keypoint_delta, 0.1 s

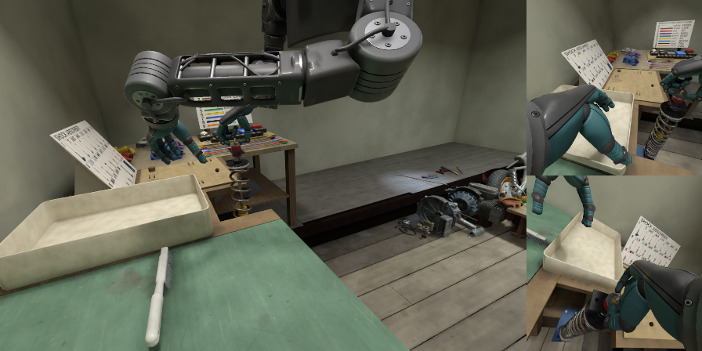R -102 179 773, 0 100 1, -100 0 -6, 13, tips 17 27 107, 18 66 107, 6 43 73, -10 40 66. L -193 150 578, 30 87 39, 79 0 -61, 91, tips 15 6 124, 21 -99 125, 4 -100 125, -13 -99 121. Base. Camera 1182, -2 35 94, 100 7 0

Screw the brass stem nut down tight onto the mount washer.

R499501499500500513499500484t500500500i500500500m500500501r500500500 L500500500t500500500i500500500m500500500r500500500 B500500500
